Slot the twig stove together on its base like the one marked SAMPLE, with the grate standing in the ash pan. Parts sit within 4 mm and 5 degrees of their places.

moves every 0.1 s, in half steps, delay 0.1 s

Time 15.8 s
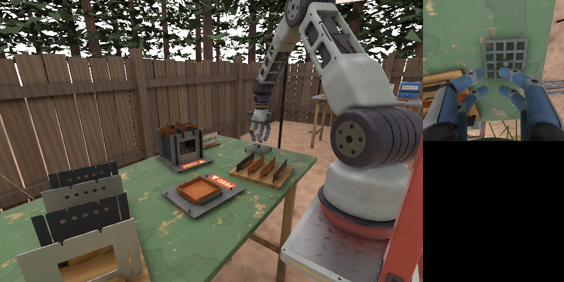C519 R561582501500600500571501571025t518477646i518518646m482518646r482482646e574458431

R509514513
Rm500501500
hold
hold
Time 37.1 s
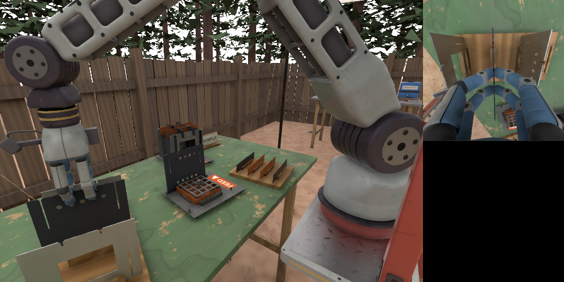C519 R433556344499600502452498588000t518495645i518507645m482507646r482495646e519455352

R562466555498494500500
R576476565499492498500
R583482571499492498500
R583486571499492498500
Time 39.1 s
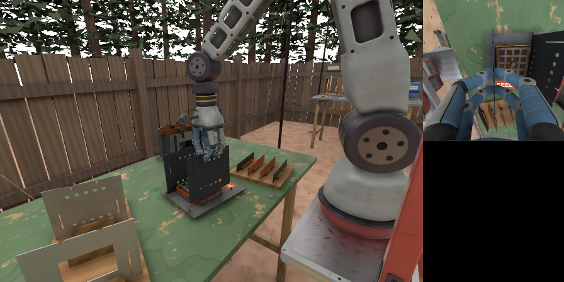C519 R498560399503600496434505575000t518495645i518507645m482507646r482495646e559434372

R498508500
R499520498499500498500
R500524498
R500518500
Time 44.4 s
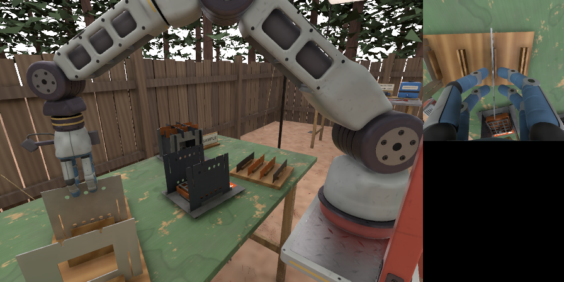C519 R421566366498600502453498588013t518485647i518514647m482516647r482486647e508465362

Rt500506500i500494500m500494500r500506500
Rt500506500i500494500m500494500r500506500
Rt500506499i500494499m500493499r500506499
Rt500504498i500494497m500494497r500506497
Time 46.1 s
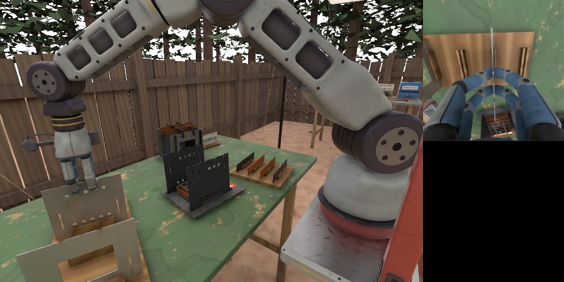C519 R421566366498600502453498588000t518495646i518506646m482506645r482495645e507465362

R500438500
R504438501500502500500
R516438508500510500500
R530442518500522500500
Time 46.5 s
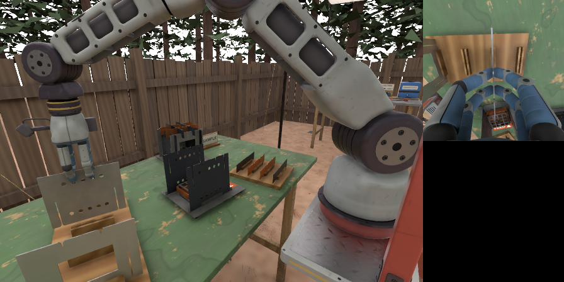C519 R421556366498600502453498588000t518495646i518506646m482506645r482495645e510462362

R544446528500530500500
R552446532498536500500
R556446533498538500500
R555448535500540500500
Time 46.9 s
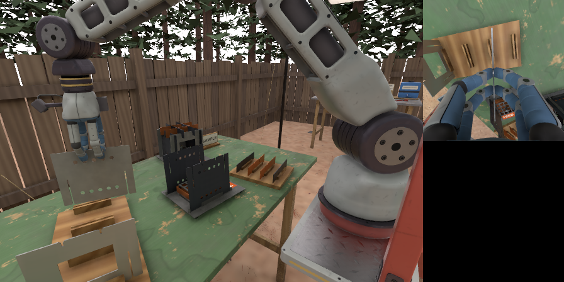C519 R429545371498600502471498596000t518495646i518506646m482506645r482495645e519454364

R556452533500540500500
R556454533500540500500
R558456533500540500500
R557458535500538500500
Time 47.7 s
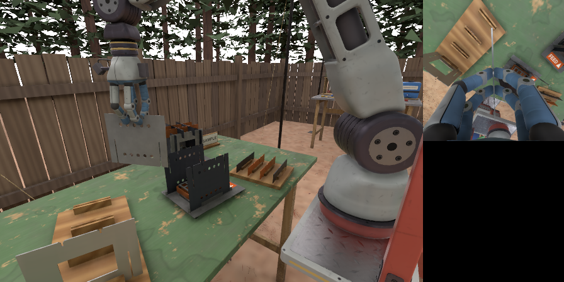C519 R452528384499600501526500597000t518495645i518506646m482506645r482495645e542440368

R555470535500540498500
R555476535500538500500
R556484533500538500500
R556492533498538500500
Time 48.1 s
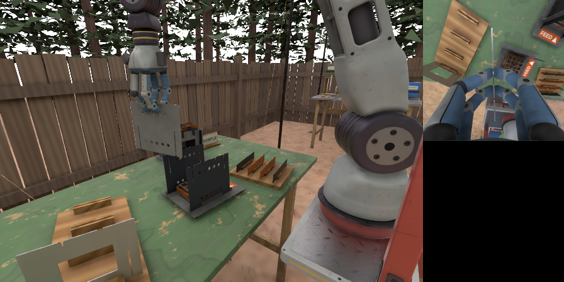C519 R463522391499600501552500586000t518495645i518506646m482506645r482495645e552436368

R552508532499536498500
R546524528500532498500
R530538518500522498500
R516538508500512500500
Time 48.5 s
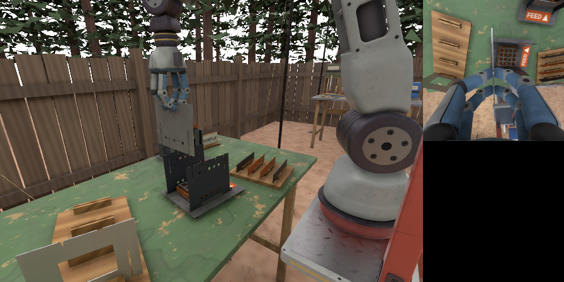C519 R474524398500600500572500570000t518495645i518506646m482506645r482495645e559433369

R505526503
hold
R500498500
hold
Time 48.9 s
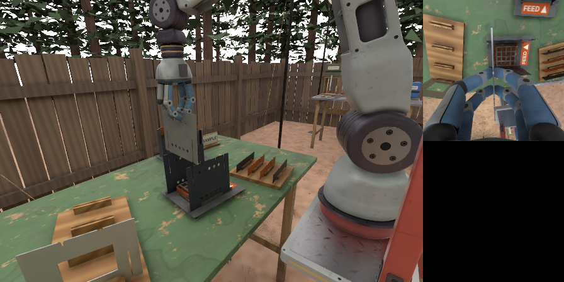C519 R476529399500600500575500566000t518495645i518506646m482506645r482495645e559434369

hold
hold
hold
R500500500
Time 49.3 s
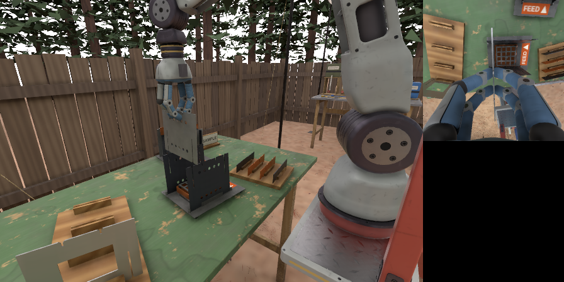C519 R476529399500600500575500566000t518495645i518506646m482506645r482495645e559434369

hold
hold
hold
R498506501
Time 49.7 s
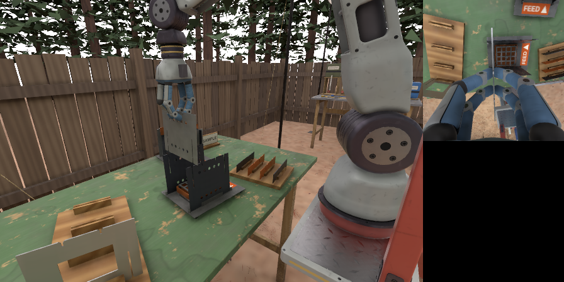C519 R476529399500600500575500566000t518495645i518506646m482506645r482495645e559434369

R498516501
R498522501
R500522500
R500528500502500500500
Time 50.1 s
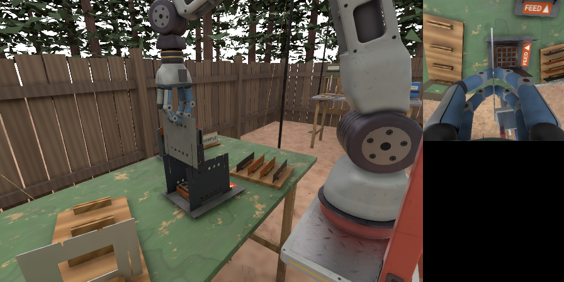C519 R475533399500600500575500566000t518495645i518506646m482506645r482495645e557434370

R500538500
R500546500
R500550502
R500546502
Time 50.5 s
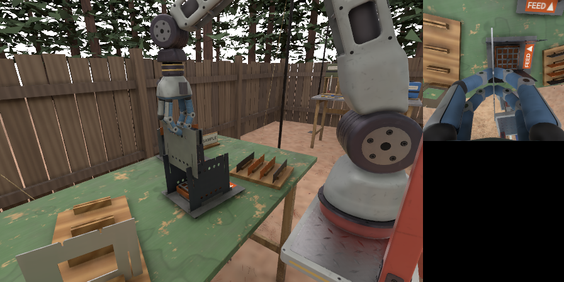C519 R476541399500600501575499566000t518495645i518506646m482506645r482495645e554435371

R498542501
R500534500
R500530500
R503526497
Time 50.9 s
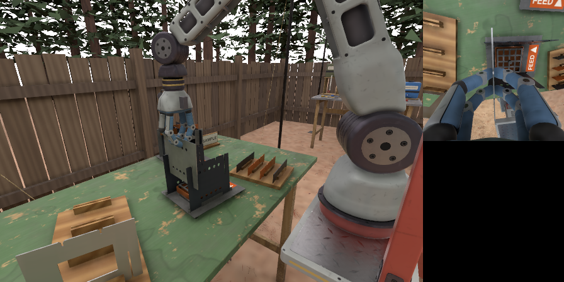C519 R475550399500600501575499566000t518495645i518506646m482506645r482495645e550437372

R503530495
R503536495
R503544497
R502546499
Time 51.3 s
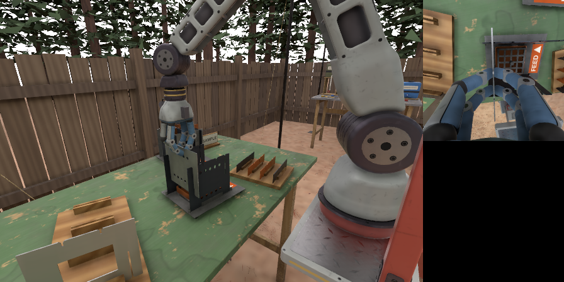C519 R476557399500600501575499566000t518495645i518506646m482506645r482495645e547438373

R500542498
R500536500
R500528500
R500518500
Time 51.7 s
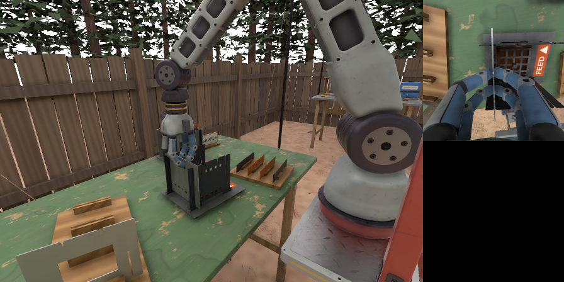C519 R476566399500600501575499566000t518495645i518506646m482506645r482495645e543440375

R500508500
R500502500
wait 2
Rt500513493i500480489m500481490r500519490
Rt499500500i500499500m500499500r500501500
Rt500499500i500501500m500501500r500499500
hold
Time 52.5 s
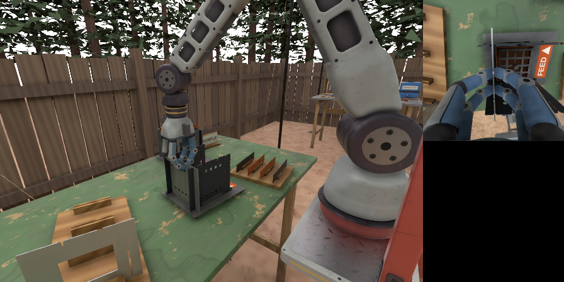C519 R476567399500600501575499566000t518493646i518507646m482507646r482493646e541441375

Rt500500499i500500499m500500499r500500499
Rt500499499i500500499m500500499r500500499
Rt500495500i500505500m500504500r500495500
Rt500490500i500510500m500510500r500490500
Rt500491501i500510501m500511501r500489501
Ri500506501m500507501r500493501
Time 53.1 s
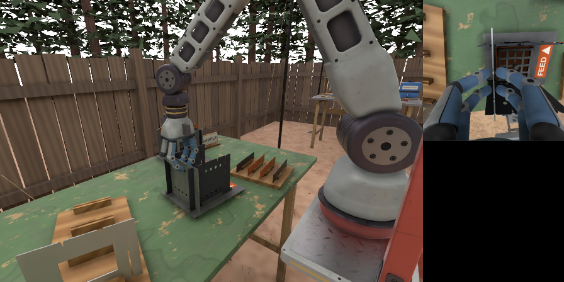C519 R476567399500600501575499566013t518485646i518514646m482514646r482487646e541441375

R500498500
R500482500
R500462500t500499500i500501500r500499500
R500444500
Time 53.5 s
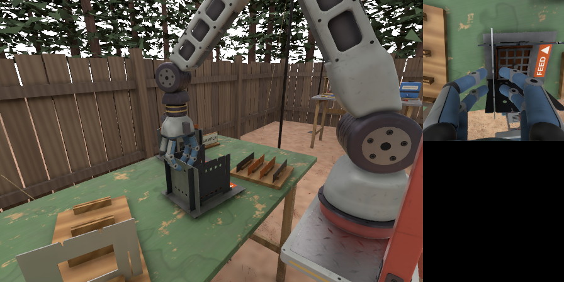C519 R476565398500600501575499566020t518482646i518518647m482519647r482482647e542441375

R499438496
R491442479500490500500
R482454458500478498500
R474466440500468498500
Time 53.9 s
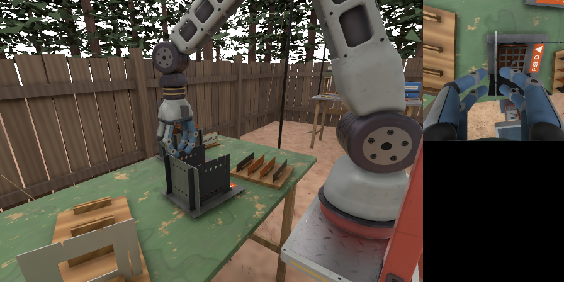C519 R475554396500600501572500569022t518481646i518519647m482519647r482481646e548437372

R471476429500464500500
R468482424500462500500
R470484424498462500500
R470488424498462500500
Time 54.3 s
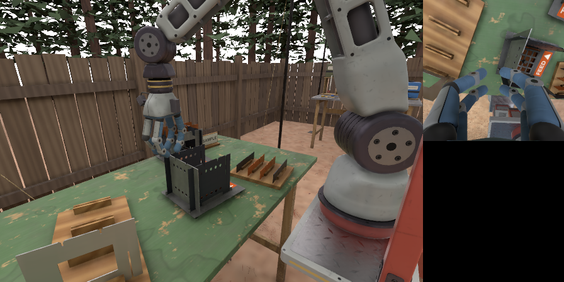C519 R469549381500600502553498585022t518481646i518519647m482519647r482481647e548437367

R470490424500462500500
R468494424500462500500
R468494424500462500500
R468496424500462500500
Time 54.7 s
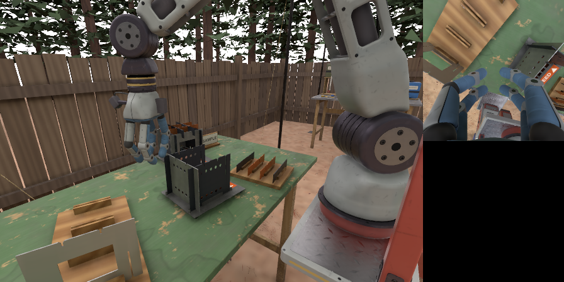C519 R463547366500600502528498596022t518481646i518519647m482519647r482481647e545438362

R470498424500462500500
R470500424498462500500
R470502424498462500500
R470506424500462500500
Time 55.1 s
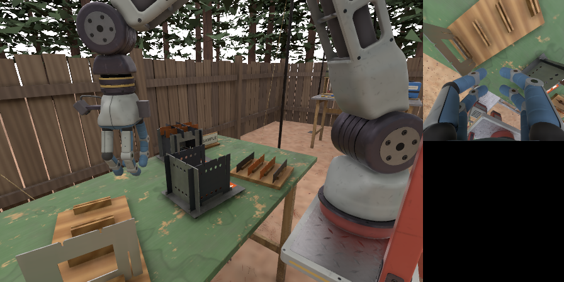C519 R457546350500600502501498600022t518481646i518519647m482519647r482481647e541440356

R470508424500462502500
R470510424500462500500
R469516426500462500500
R469526426500462500500
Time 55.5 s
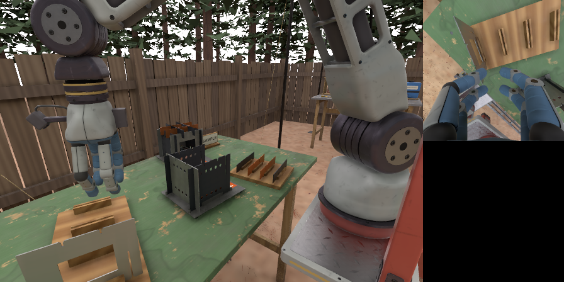C519 R450548335499600502474498597022t518481646i518519647m482519647r482481647e535443350

R470534430500464500500
R478538449500474500500
R487538470500486500500
R497526489
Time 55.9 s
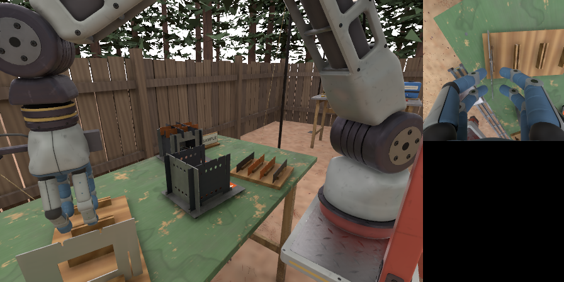C519 R445555323499600502454497589022t518481646i518519647m482519647r482481647e527449343

R499512496
hold
hold
R500508500
R500520500500498500500
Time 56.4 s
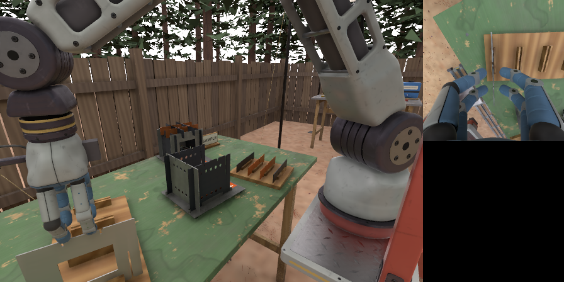C519 R445557322499600502453497588022t518481646i518519647m482519647r482481647e526451342

R500536500
R500542500t500501500i500497500m500498500r500502500
R500536500t500504500i500494500m500495500r500505500
R500522500
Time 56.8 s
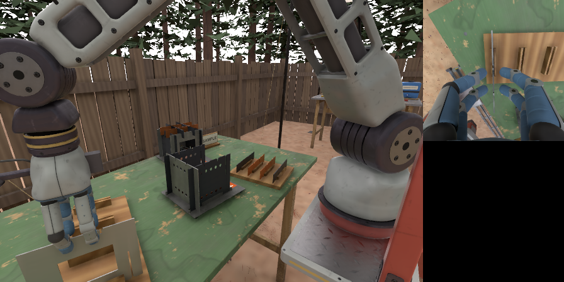C519 R445563322499600502452497588021t518481646i518518647m482518647r482481646e523452342

Rt500504500i500494500m500495500r500505500
R500502500t500504500i500494500m500495500r500505500
Rt500504500i500494500m500495500r500505500
Rt500504500i500494499m500495500r500505500
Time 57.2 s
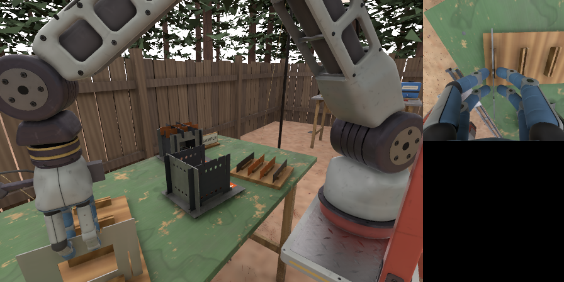C519 R445566322499600502452497588010t518486646i518512647m482513647r482487647e522453341

Rt500504500i500494499m500495500r500505500
Rt500504500m500495500r500505500
Rt500504500i500499500m500495500r500501500
Rt500501500i500498499m500498499r500503499
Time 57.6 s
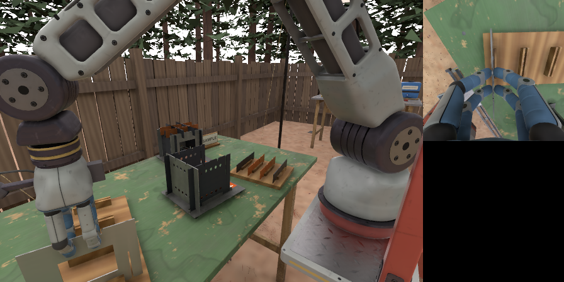C519 R445566322499600502452497588000t518491647i518507647m482507647r482491647e522453341

Rt500510495i500483491m500484491r500517491
Rt500520488i500469480m500471481r500531481
R500496500t500526483i500462472m500464473r500538473
R500478500i500464474m500465475r500537474
